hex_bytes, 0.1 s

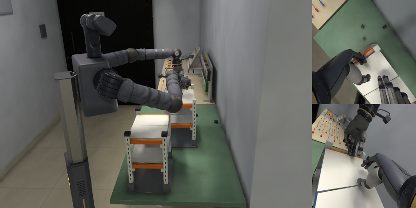R 159 587 1758, 21 92 32, 54 -38 75, 40, tips 15 19 125, 24 74 125, 6 74 125, -10 40 66, -21 39 60. L 153 580 1848, 0 68 -73, -13 -72 -68, 41, tips 15 -19 124, 24 -74 125, 6 -76 125, -10 -40 66, -21 -39 60. Base. Camera 903, -1 36 93, 100 4 0

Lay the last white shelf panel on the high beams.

8028037F68008008009418008008008008008008008008008008008008008008008048097F9800800800934800800800800800800800800800800800800800800800800800800
